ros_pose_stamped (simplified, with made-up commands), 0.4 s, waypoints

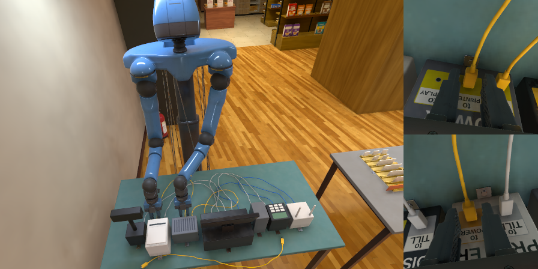R 574 -243 65, 37 0 -93, 0 100 0, 28. L 577 -76 60, 37 0 -93, 0 100 0, 28. Base. Camera 1207 8 1195, -76 5 -64, 11 99 -5
right_pose: {position: {x: 0.5741, y: -0.2430, z: 0.0653}, orientation: {x: 0.001, y: 0.982, z: 0.002, w: 0.189}}
right_gripper: {position: 0.0283}
left_pose: {position: {x: 0.5770, y: -0.0764, z: 0.0603}, orientation: {x: -0.002, y: 0.982, z: 0.001, w: 0.188}}
left_gripper: {position: 0.0282}
base: {forward: 0.0000, left: 0.0000, turn_left: 0.000}

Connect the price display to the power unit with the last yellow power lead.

right_pose: {position: {x: 0.5488, y: -0.2451, z: 0.1659}, orientation: {x: 0.023, y: 0.982, z: -0.002, w: 0.186}}
left_pose: {position: {x: 0.5527, y: -0.0516, z: 0.1052}, orientation: {x: -0.010, y: 0.981, z: 0.002, w: 0.193}}
base: {forward: -0.0002, left: 0.0001, turn_left: 0.000}
